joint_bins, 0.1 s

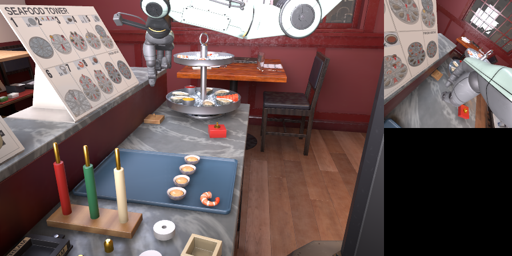R joints 28 39 64 -41 -99 88, 595 -433 208, 5 -9 -99, -53 -84 5, 7, tips 19 37 149, 21 74 150, 8 53 90, -13 49 80. Torso joints 782. Base. Camera 959 430 404, -47 -81 -36, -86 50 0

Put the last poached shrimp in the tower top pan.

120 122 132 129 131 125 15 128 128 128 128 128 128 128 128 128 128 128 128 128 128 128 128
